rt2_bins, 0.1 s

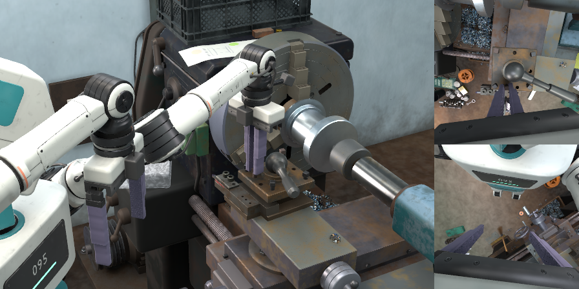R 303 28 383, 0 0 -100, 0 100 0, 128. L 408 487 274, 0 0 -100, 87 -49 0, 12. Camera 785 -868 1113, -28 83 -49, 95 32 -1

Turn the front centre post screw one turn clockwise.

0 128 128 128 128 128 128 0 128 128 128 128 128 86 235
